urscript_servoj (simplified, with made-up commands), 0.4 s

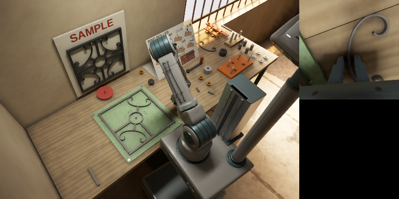R joints 88 50 -34 131 80 26 -93, -111 -318 16, 0 1 -100, -99 13 0, 19. Torso joints 582. Base. Camera 481 274 1134, -33 -52 -79, -85 53 0
servoj([1.5290, 0.8776, -0.5988, 2.2825, 1.4001, 0.4556, -1.6257])
rq_move(211)
set_torso([0.582])
set_base([0.000, 0.000, 0.0000])

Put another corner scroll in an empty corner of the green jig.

servoj([1.5228, 0.8707, -0.6069, 2.2845, 1.3854, 0.4597, -1.6122])
rq_move(255)
set_base([0.000, 0.000, 0.0001])
